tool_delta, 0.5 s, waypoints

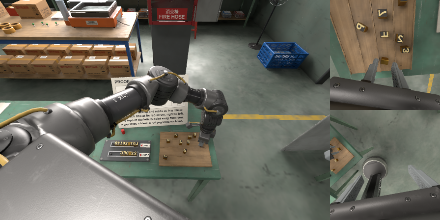R 463 348 119, 0 100 0, 88 0 -47, 110. L 193 696 372, 0 100 0, 34 0 94, 33. Base. Head 28 50. Camera 743, 0 77 64, 100 0 0

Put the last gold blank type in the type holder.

R500500500 L501500521 B500500500 E500500
